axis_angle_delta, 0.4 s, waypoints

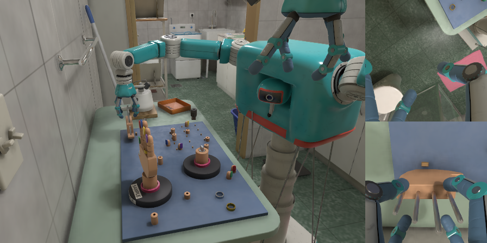R 568 -306 120, 0 1 -100, 82 58 0, 60, tips 0 -36 123, 37 0 124, 0 37 124, -37 0 123. L 432 407 432, 0 0 -100, 0 -100 0, 41, tips 0 28 123, 93 0 111, 0 -27 123, -94 0 111. Base. Camera 767 699 526, -37 -83 -41, -91 41 -1

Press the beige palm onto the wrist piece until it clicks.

right position: 0.0 0.0 -3.1; rotation: 0.01 0.13 0.99 0.7; gripper: 5.2; thumb: 0.0 0.4 0.1; index: -0.6 0.0 0.0; middle: 0.0 -0.6 0.0; ring: 0.5 0.0 0.0
left position: 0.0 0.0 0.0; rotation: 0.68 -0.48 0.56 0.1; gripper: 4.1; thumb: 0.0 0.0 0.0; index: 0.3 0.0 -0.2; middle: 0.0 0.0 0.1; ring: -0.3 0.0 -0.2
base: 0.0 0.0 0.0
